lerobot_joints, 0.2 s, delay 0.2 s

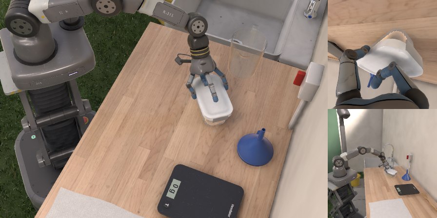R joints -63 62 54 -36 52 1, 375 471 68, 53 3 -85, 12 99 11, 93, tips 0 -44 125, -17 0 79, 0 62 124, -95 0 109. Torso joints 293. Camera 1084 -30 1224, -50 25 -83, 39 92 3
{"j1.pos": -63.3, "j2.pos": 62.3, "j3.pos": 53.7, "j4.pos": -35.7, "j5.pos": 52.4, "j6.pos": 1.2, "grip.pos": 74, "thumb_x.pos": 0.0, "thumb_y.pos": -43.8, "thumb_z.pos": 124.8, "index_x.pos": -17.1, "index_y.pos": 0.0, "index_z.pos": 79.0, "middle_x.pos": 0.0, "middle_y.pos": 62.3, "middle_z.pos": 124.5, "ring_x.pos": -94.6, "ring_y.pos": 0.0, "ring_z.pos": 108.9, "t1.pos": 293.1}

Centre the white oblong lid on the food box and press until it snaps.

{"j1.pos": -63.1, "j2.pos": 66.0, "j3.pos": 47.8, "j4.pos": -33.3, "j5.pos": 56.0, "j6.pos": -2.4, "grip.pos": 62, "thumb_x.pos": 0.0, "thumb_y.pos": -30.6, "thumb_z.pos": 122.9, "index_x.pos": -17.0, "index_y.pos": 0.0, "index_z.pos": 79.0, "middle_x.pos": 0.0, "middle_y.pos": 44.5, "middle_z.pos": 126.5, "ring_x.pos": -96.0, "ring_y.pos": 0.0, "ring_z.pos": 108.6, "t1.pos": 293.1}
